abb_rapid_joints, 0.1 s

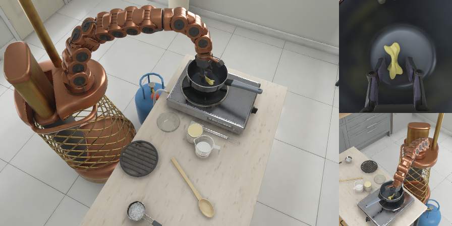R joints -10 17 19 8 147 -27 39, 679 -278 139, 12 -22 -97, -87 -50 0, 44. Torso joints 581. Camera 223 -995 1085, 18 51 -84, 94 -33 0
MoveAbsJ [-9.8,16.5,19.0,7.8,147.1,-27.0,38.5], vmax, fine, tool0;
g_MoveTo 43.9;
Set_torso [581.4];

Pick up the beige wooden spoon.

MoveAbsJ [-9.8,16.5,18.7,7.2,147.4,-27.7,37.8], vmax, fine, tool0;
